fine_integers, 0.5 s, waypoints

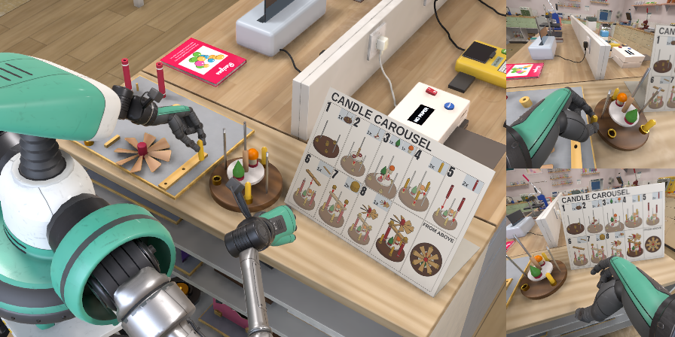R 423 -106 123, 18 65 -74, 97 -26 1, 51, tips 15 1 124, 15 92 126, 6 44 74, -10 40 66, -21 39 60. L 474 201 109, 21 -61 -77, -94 -33 0, 2, tips 15 -35 124, 17 -58 125, 6 -45 63, -10 -42 56, -22 -42 51. Base. Camera -289 -935 1277, 47 57 -68, 77 -64 -1
42277,-10596,12338,-20525,-15767,-7974,5149,1537,121,12427,1522,9172,12577,621,4368,7434,-975,4007,6631,-2142,3907,5979,47378,20081,10944,21470,-15188,7833,178,1530,-3452,12430,1687,-5778,12531,640,-4481,6289,-1016,-4242,5587,-2195,-4177,5099,0,0,0

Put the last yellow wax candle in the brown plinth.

42292,-10621,12353,-20518,-15765,-7979,5110,1538,130,12379,1526,9192,12575,620,4398,7474,-981,3940,6595,-2084,3910,6026,47551,14368,9345,21305,-15279,7906,0,1715,-5038,11923,1857,-4279,11966,640,-4534,6297,-1075,-4298,5524,-2151,-4139,5149,-18,-7,0
